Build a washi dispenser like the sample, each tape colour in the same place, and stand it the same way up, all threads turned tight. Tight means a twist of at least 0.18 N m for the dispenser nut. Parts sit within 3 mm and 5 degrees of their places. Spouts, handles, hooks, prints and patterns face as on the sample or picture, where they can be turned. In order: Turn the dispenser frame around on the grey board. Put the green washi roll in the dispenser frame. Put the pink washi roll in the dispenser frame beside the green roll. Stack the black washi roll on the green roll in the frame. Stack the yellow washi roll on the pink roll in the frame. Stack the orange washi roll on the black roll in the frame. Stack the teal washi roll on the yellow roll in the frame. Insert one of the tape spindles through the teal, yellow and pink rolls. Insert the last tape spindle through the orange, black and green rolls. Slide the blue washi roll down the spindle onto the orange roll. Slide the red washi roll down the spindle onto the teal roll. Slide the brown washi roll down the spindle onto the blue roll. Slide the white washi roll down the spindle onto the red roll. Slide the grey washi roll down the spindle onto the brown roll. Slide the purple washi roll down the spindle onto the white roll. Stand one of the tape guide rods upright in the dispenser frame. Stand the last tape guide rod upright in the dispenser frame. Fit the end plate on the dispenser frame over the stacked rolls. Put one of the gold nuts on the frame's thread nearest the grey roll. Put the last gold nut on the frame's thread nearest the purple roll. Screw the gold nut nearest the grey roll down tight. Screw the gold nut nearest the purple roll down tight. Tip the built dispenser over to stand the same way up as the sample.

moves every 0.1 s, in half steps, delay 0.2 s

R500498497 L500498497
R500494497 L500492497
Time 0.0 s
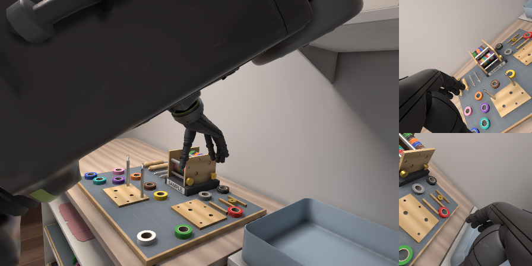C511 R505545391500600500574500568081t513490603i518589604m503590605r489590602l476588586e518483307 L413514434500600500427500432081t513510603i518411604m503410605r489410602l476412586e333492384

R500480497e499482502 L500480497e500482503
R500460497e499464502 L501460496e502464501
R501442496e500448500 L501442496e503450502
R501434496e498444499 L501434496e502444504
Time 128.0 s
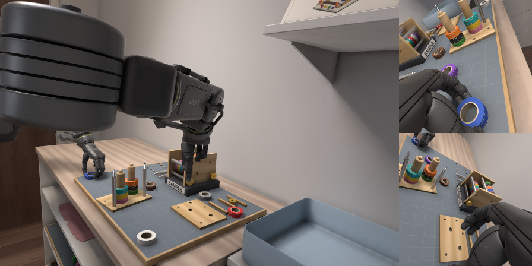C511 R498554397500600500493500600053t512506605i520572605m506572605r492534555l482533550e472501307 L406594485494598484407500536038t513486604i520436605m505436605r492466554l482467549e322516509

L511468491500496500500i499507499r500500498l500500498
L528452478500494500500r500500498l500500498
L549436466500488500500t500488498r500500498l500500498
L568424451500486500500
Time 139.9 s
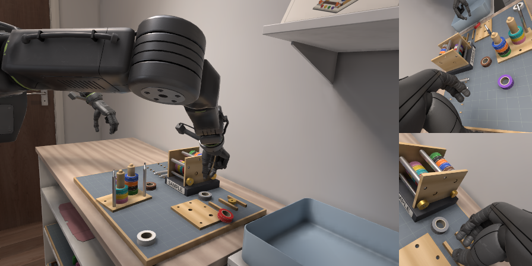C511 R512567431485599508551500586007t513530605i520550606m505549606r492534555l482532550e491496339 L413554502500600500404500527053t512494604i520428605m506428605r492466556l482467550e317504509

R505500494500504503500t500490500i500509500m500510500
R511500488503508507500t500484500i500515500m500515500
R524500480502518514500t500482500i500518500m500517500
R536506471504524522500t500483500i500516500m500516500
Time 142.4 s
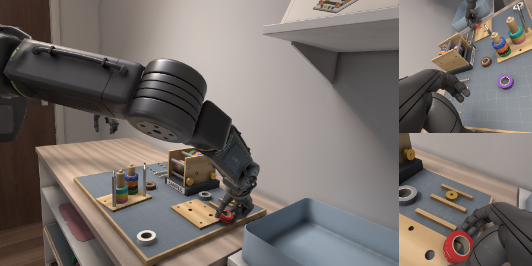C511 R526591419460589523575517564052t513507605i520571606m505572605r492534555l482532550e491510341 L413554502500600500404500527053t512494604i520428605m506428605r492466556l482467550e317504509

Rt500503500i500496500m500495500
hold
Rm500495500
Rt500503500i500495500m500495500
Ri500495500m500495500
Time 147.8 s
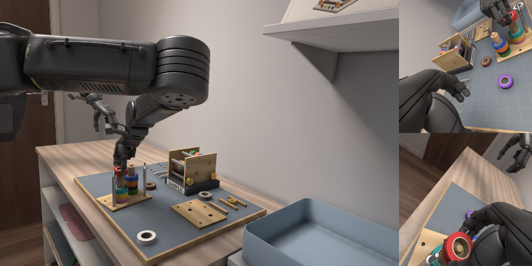C511 R447570438491599493451502587038t513511604i520562605m505561605r492536547l482535543e494500359 L413554502500600500404500527053t512494604i520428605m506428605r492466556l482467550e317504509

R498542499
R500532497
R500522497
hold
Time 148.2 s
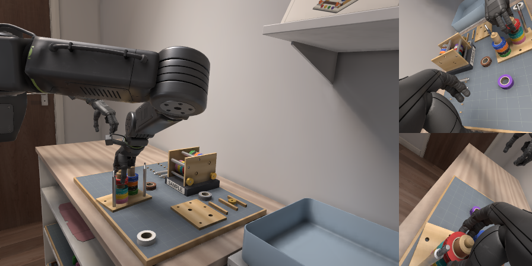C511 R447578438491599493451502587038t513511604i520562605m505561605r492536547l482535543e494504361 L413554502500600500404500527053t512494604i520428605m506428605r492466556l482467550e317504509

hold
hold
hold
Rt500506500i500497500m500497499
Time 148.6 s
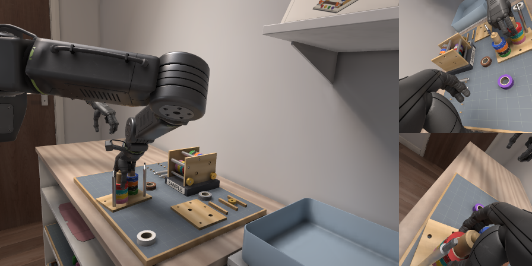C511 R447580438491599493451502587038t513511604i520562605m505561605r492536547l482535543e494505361 L413554502500600500404500527053t512494604i520428605m506428605r492466556l482467550e317504509

Rt500501500i500500501m500499500
Rt500499500i500501500m500501500
Rt500499500i500502500m500502500
Rt500498500i500502499m500502500
Rt500497500i500503500m500503500
Rt500495500i500508500m500508500r500500502l500499503
Rt500498500m500508500r500499503
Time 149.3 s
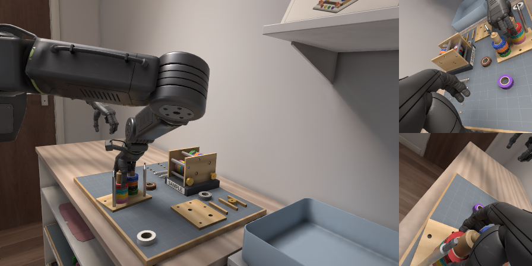C511 R447580438491599493451502587043t513509605i520564605m505564605r492536547l482535543e494505361 L413554502500600500404500527053t512494604i520428605m506428605r492466556l482467550e317504509

Rr500498506l500499505
Ri500502500
R498492499r500500503
R498478499r500500502l500500501
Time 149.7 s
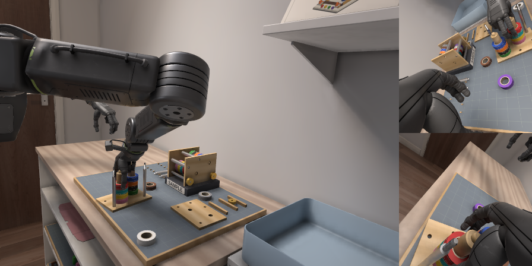C511 R447580438491599493451502587053t513506605i520571605m505572605r492534552l481534547e494505361 L413554502500600500404500527053t512494604i520428605m506428605r492466556l482467550e317504509

R500458497r500500502e501474496
R500440497l501500501e501464491
R502424504500498500500l501499502
R508410513501494498500l500500501
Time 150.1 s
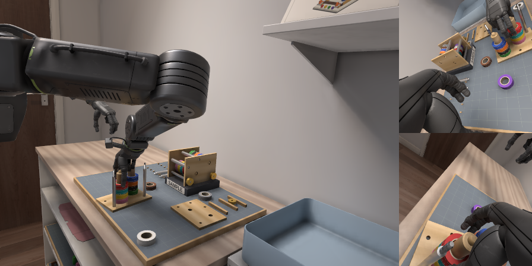C511 R447576438491599493451502587053t513506605i520572605m505572605r492534555l481534549e494502360 L413554502500600500404500527053t512494604i520428605m506428605r492466556l482467550e317504509

R520408537504488498500l500499501
R536420563505478496500
R548446587506470495500
R558480604507466493500
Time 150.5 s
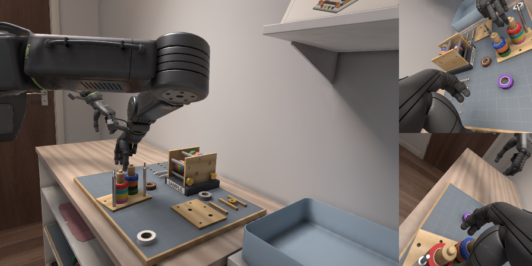C511 R449563441493600494448501585053t513506605i520572605m505572605r492534555l482533550e494496361 L413554502500600500404500527053t512494604i520428605m506428605r492466556l482467550e317504509

R560518608510464493500e489538596
R556552603510466493500
R547578586509470494500
R534596562506478495500
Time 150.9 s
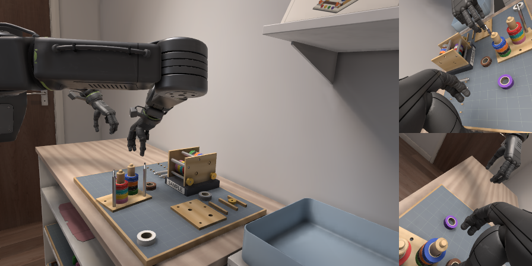C511 R458560457497600496433501574053t513506605i520572605m505572605r492534555l482532550e493500374 L413554502500600500404500527053t512494604i520428605m506428605r492466556l482467550e317504509

R520604537
R511604515e481562536
R505592504502498497500e485550521
R501572498
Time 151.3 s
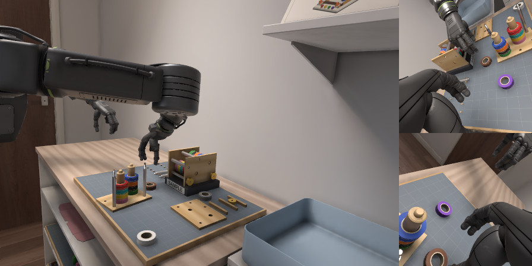C511 R464574467499600499425500566053t513506605i520572605m505572605r492534555l482532550e489511384 L413554502500600500404500527053t512494604i520428605m506428605r492466556l482467550e317504509

R500546497
hold
R500510497
hold
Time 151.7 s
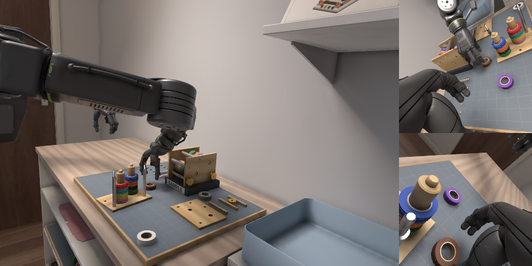C511 R464585468500600500424500565053t513506605i520572605m505572605r492534555l482532550e488516385 L413554502500600500404500527053t512494604i520428605m506428605r492466556l482467550e317504509

hold
hold
hold
hold
R501498496
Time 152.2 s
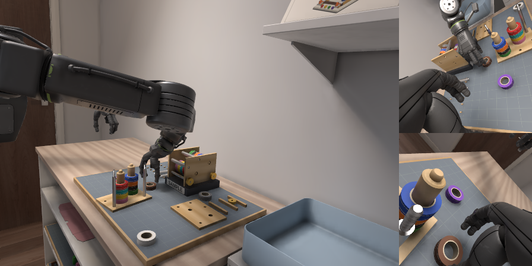C511 R464586468500600500424500565053t513506605i520572605m505572605r492534555l482532550e488516386 L413554502500600500404500527053t512494604i520428605m506428605r492466556l482467550e317504509

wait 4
R501508498
R501518498
R500532497
R500538497
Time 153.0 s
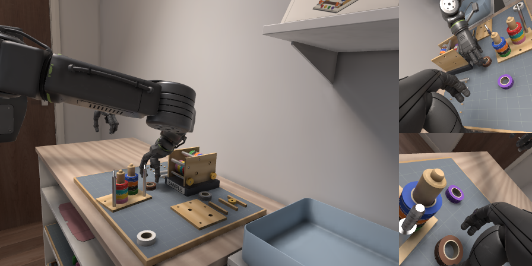C511 R464587468500600500424500565053t513506605i520572605m505572605r492534555l482532550e488517386 L413554502500600500404500527053t512494604i520428605m506428605r492466556l482467550e317504509

R498534499
R498524499
R498512499
hold
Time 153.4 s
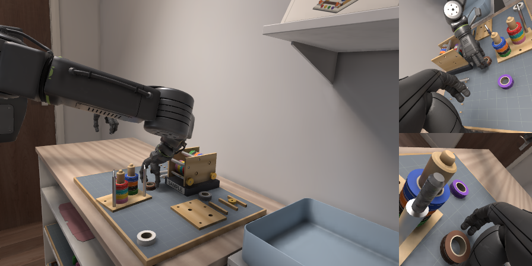C511 R464593468500600500424500565053t513506605i520572605m505572605r492534555l482532550e486521386 L413554502500600500404500527053t512494604i520428605m506428605r492466556l482467550e317504509

hold
hold
Rt500503500i500498500m500497500
Rt500505500i500496500m500495500
Ri500496500
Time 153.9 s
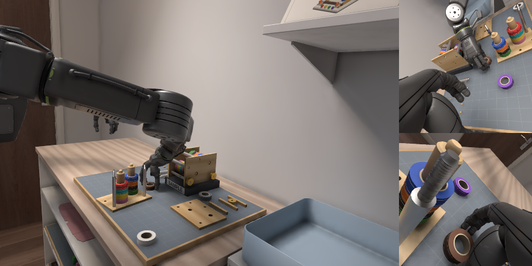C511 R464594468500600500424500565052t513506605i520572605m505571605r492534555l482532550e486521386 L413554502500600500404500527053t512494604i520428605m506428605r492466556l482467550e317504509

Rt500504500i500495500m500495500
Rt500504500i500495500m501495500
Rt500504500i500495500m501495500
Rt500504500i500494500m500495500
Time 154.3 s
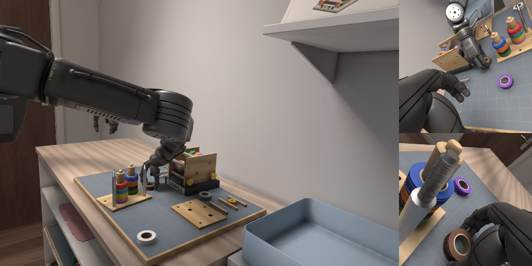C511 R464594468500600500424500565041t513512605i520566606m505565605r492534555l482532550e486521386 L413554502500600500404500527053t512494604i520428605m506428605r492466556l482467550e317504509

Rt500502500i500499500m500499500
Rt500507499i500498499m500498499r500500499l500501499
Rt501512498i499496499m500497499r500500497l501500498
R500498497t501513498i499494499m500495499l501500498
R500488497t501513498i499492499m500493498l501500498
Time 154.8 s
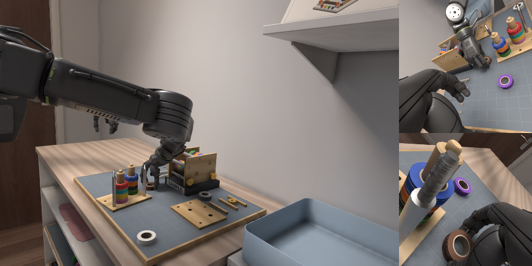C511 R464594468500600500424500565038t512513605i520564605m505563605r492534555l482533550e486521386 L413554502500600500404500527053t512494604i520428605m506428605r492466556l482467550e317504509

R500474497t501512498r500500498l501500498
R500454497r500500498e510472497
R500436497r500500498l500500498e512460494
R498416496e515450486
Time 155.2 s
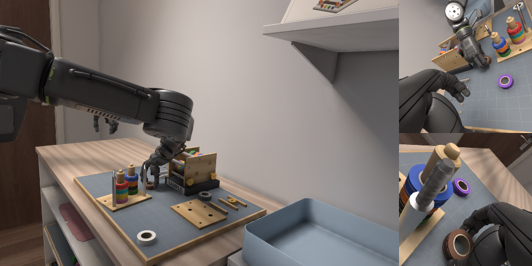C511 R464592468500600500424500565037t513514604i520564605m506563605r492534552l483533547e487519386 L413554502500600500404500527053t512494604i520428605m506428605r492466556l482467550e317504509

R495402489t501513498i499493499r500500498l500500498e517444480
R482394474e520440470
R464392454e521434454
R448396435r500501498l500501499e522432439
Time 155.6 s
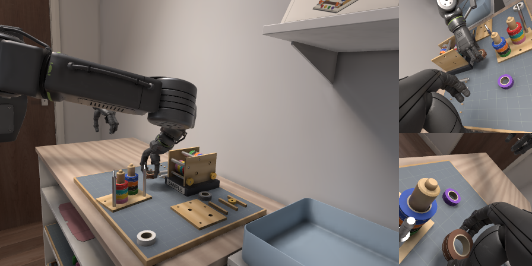C511 R464579467500600500425500566037t513513604i520563605m506563605r492534550l482533545e490510383 L413554502500600500404500527053t512494604i520428605m506428605r492466556l482467550e317504509

R439408424500500503500e519436437
R444444427
R455478443
R471500464r499501499l500501499
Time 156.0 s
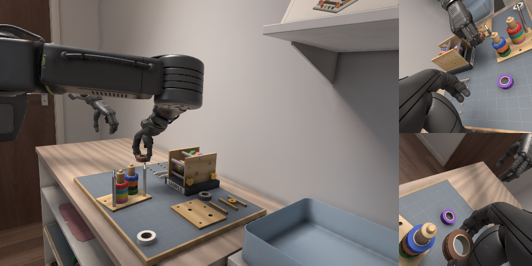C511 R456563458501600501425500566037t513513604i520563605m506563605r492534548l482534544e493500373 L413554502500600500404500527053t512494604i520428605m506428605r492466556l482467550e317504509

hold
hold
hold
hold
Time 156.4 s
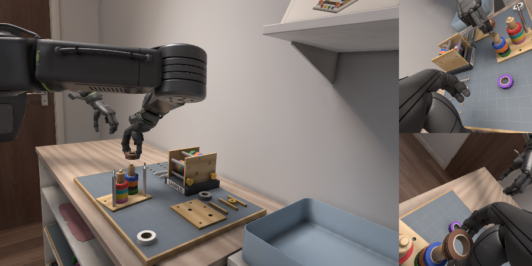C511 R452562453500600500425499566037t513513604i520563605m506563605r491535547l482535543e493500371 L413554502500600500404500527053t512494604i520428605m506428605r492466556l482467550e317504509

R500504497
R500510497
R498518499
R497524500
R497524500
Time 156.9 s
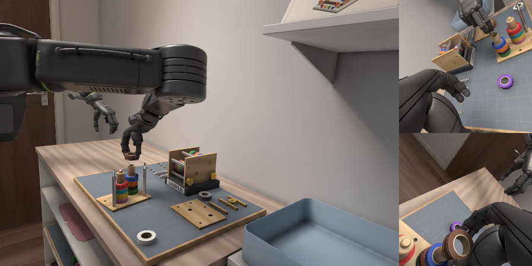C511 R452563452499600500424499566037t513513604i520563605m506563605r491535547l482535543e493500371 L413554502500600500404500527053t512494604i520428605m506428605r492466556l482467550e317504509

R498524499
R500522497
R500522497
R500528497
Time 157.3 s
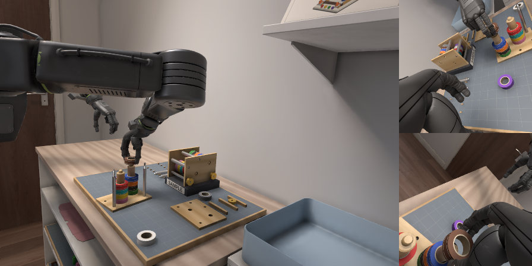C511 R451567453499600500424499565037t513513604i520563605m506563605r491535547l482535543e493503372 L413554502500600500404500527053t512494604i520428605m506428605r492466556l482467550e317504509

R500534497
R500538497
R500538497
R500530497e497510510
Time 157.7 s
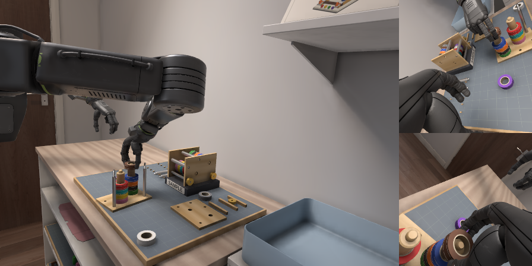C511 R452572453499600500424499566037t513513604i520563605m506563605r491535547l482535543e493506372 L413554502500600500404500527053t512494604i520428605m506428605r492466556l482467550e317504509

R498520499e497508510
R498510499e499502504
hold
hold
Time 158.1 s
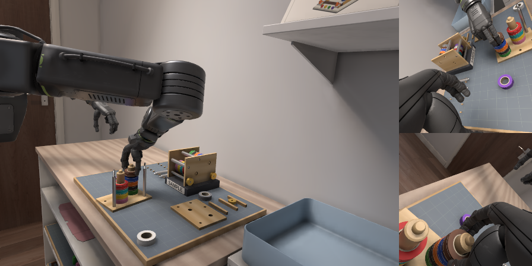C511 R452576453499600500424499566037t513513604i520563605m506563605r491535547l482535543e492507373 L413554502500600500404500527053t512494604i520428605m506428605r492466556l482467550e317504509

hold
Rt501506500i500497500m500497500
Rt501500500i500499500m500499500
Rt500499500i500501500m500501500
R500500497t500499500i500502500m500502500
Rt500498500i500503500m500503500
Rt500497500i500503500m500503500
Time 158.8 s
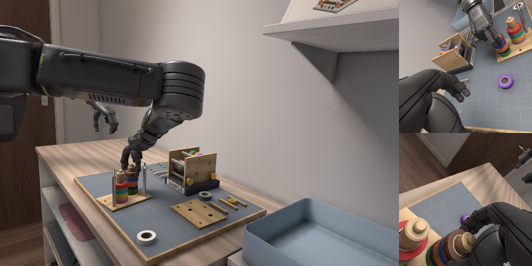C511 R451577453499600500424499565041t513511605i520565606m506565605r491535547l482535543e492507373 L413554502500600500404500527053t512494604i520428605m506428605r492466556l482467550e317504509

Rt500495500i500506500m500507500r500500502l500500502
Rr500499503l500499503
Rr500499506l500498505
hold
R500490497l500500502
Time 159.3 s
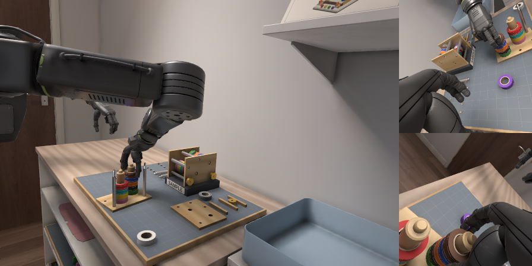C511 R452577453499600500424499566052t513507605i520571606m506571605r491535549l482534545e492507373 L413554502500600500404500527053t512494604i520428605m506428605r492466556l482467550e317504509

R500474497r500500502l501500501
R501450496r500500502l501500501
R501426491
R509420474500506500500l500500501
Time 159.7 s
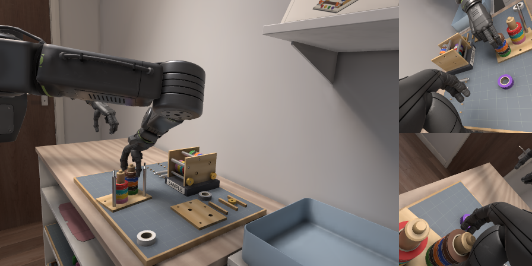C511 R452575453499600500424499565053t513506605i520572606m506572605r491534554l482533548e493506373 L413554502500600500404500527053t512494604i520428605m506428605r492466556l482467550e317504509

R519428447500512500500r500500501l500500501e508456434 Le502502501
R532450415500520500500
R542472387500526500500
R551492369500530500500
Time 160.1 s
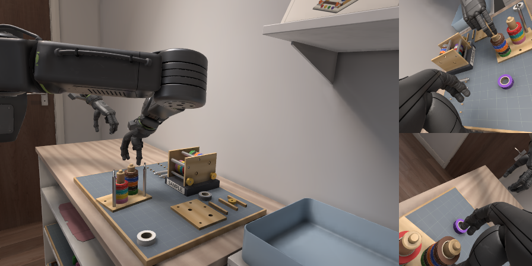C511 R453563448500600500427499568053t513506605i520572606m506572605r491534555l482533550e494499363 L413554502500600500404500527053t512494604i520428605m506428605r492466556l482467550e317504509

R554506361500532500500
R554522361498532499500
R550542366498532499500
R548564372497530500500
